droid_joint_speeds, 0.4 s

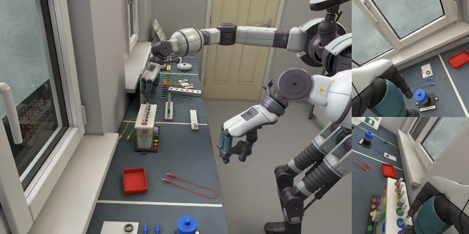R joints 111 25 -94 69 109 -46 -33, 888 36 202, 6 7 -100, 37 93 9, 9, tips 22 37 153, 23 80 155, 9 54 93. L joints 107 105 -77 120 70 -65 42, 525 626 308, 0 1 -100, -93 -38 0, 15, tips 22 -34 153, 23 -83 155, 9 -54 93. Torso joints 472. Base. Camera 643 1279 777, 8 -88 -48, -99 -11 4

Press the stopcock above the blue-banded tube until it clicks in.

[-0.02, -0.01, 0.04, -0.04, 0.06, -0.04, -0.04, 0.92, 0.000, 0.000, 0.000, 0.000, 0.000, 0.000, 0.000, 0.000, 0.000, 0.00, 0.00, 0.00, 0.00, 0.00, 0.00, 0.00, 0.88, 0.000, 0.000, 0.000, 0.000, 0.000, 0.000, 0.000, 0.000, 0.000, 0.000, 0.000, 0.000, 0.000]
